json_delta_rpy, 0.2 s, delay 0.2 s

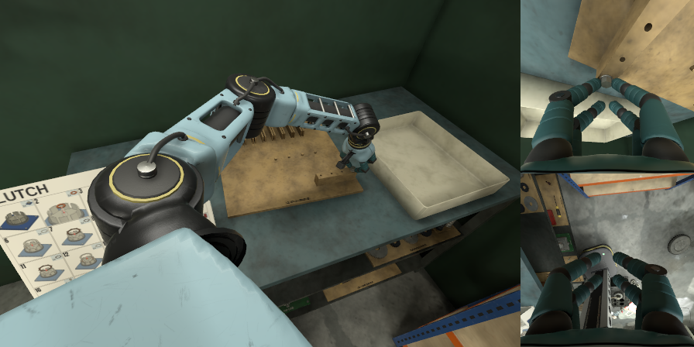R 434 -260 274, 0 0 -100, -30 -96 0, 15, tips 19 -16 131, 19 15 131, -19 16 131, -19 -16 131. L 640 367 72, 38 8 -92, -19 98 0, 12, tips 19 13 132, 19 -15 132, -19 -10 131, -19 10 131. Base. Head 58 49. Camera 95 67 637, 34 56 -75, 85 -52 0

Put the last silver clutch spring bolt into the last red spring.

{"left": {"grip": 0.00, "thumb": {"thumb_x": -0.1, "thumb_y": -7.4, "thumb_z": -2.8}, "index": {"index_x": 0.0, "index_y": 9.9, "index_z": -3.7}, "middle": {"middle_x": 0.0, "middle_y": 5.6, "middle_z": -3.9}, "ring": {"ring_x": 0.0, "ring_y": -5.6, "ring_z": -4.0}}}
